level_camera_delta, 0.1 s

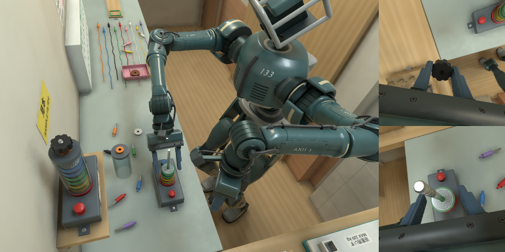R -4 744 473, 17 79 -59, -96 0 -27, 63. L 121 599 296, -14 98 -14, 27 17 95, 35. Base. Camera 856, 7 74 66, 100 -9 0

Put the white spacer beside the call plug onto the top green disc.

R498496505 L500500500500500500465
